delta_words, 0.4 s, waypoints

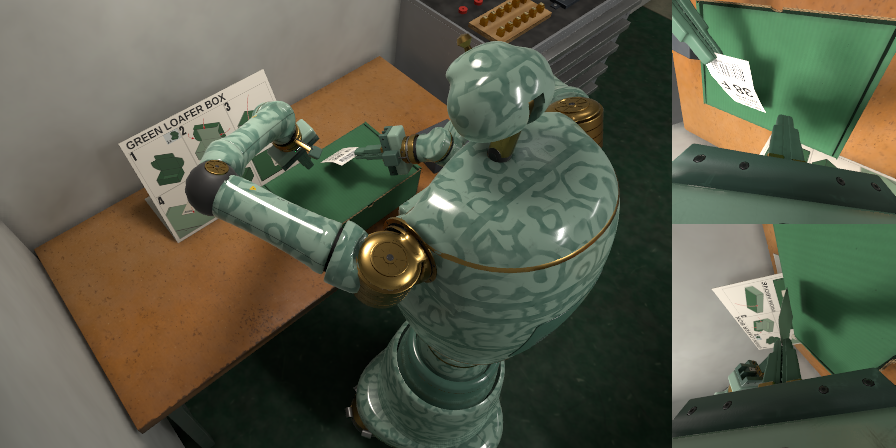R 50 980 875, -87 40 28, 30 89 -34, 0. L -81 988 852, 29 93 23, -73 37 -58, 0. Base. Camera 1189, -1 83 56, 100 1 0

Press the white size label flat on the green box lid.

R right 6 down 15 away 3 tipaway 0 close 1 L right 18 down 12 away 17 B500500500
